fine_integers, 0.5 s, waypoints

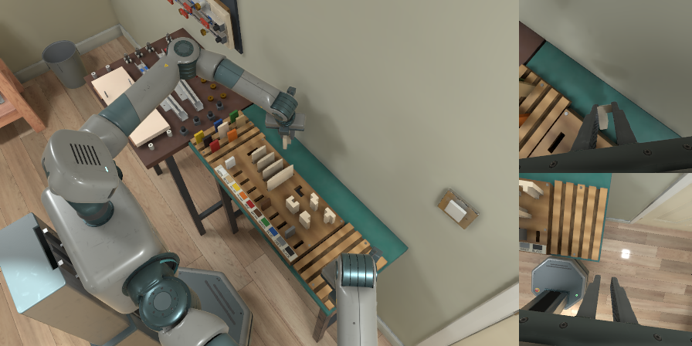R 407 -433 168, 0 0 -100, -1 -100 0, 21. L 701 147 44, 23 21 -95, 69 -72 0, 25. Base. Camera 144 -550 1200, 28 46 -84, 80 -60 -6
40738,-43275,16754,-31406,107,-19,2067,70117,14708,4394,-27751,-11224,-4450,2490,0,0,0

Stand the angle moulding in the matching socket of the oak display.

40731,-43299,16747,-31411,108,-23,2067,66722,8334,12950,-25755,-14555,-4040,0,-9,-9,0
